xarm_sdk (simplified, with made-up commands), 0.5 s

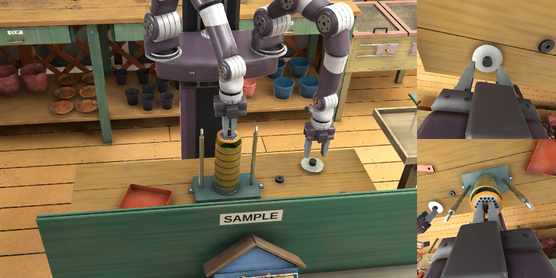R 408 -1 249, 1 0 -100, 1 -100 0, 12. L 319 331 63, 1 0 -100, 1 -100 0, 50. Base. Camera 1605 -217 1168, -78 10 -62, 11 99 2
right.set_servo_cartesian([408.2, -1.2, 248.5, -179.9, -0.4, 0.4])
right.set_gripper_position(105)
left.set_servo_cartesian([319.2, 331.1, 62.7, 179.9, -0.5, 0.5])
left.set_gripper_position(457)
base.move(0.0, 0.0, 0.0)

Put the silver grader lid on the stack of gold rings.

right.set_servo_cartesian([409.1, 0.4, 237.5, -179.8, -0.3, 0.4])
right.set_gripper_position(57)
left.set_servo_cartesian([320.7, 328.8, 47.8, 180.0, -0.5, 0.5])
